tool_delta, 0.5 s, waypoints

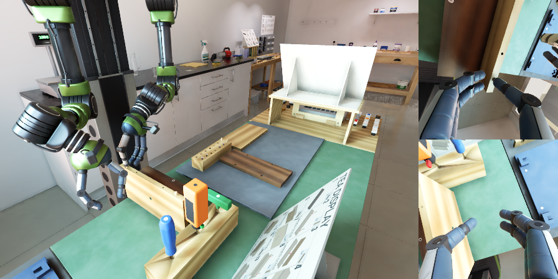R -262 388 430, 31 90 -32, -78 5 -62, 39, tips 0 -29 145, 12 28 146, -12 28 146. L -259 385 599, -17 91 -39, -39 -42 -82, 14, tips 0 17 146, 12 -14 147, -12 -14 147. Base. Camera 534, -1 46 89, 100 1 0

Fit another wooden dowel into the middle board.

R502501503500500500501t500500500i500500500m500500500 L506503479507499500524t500513501i500483500m500483500 B500500500
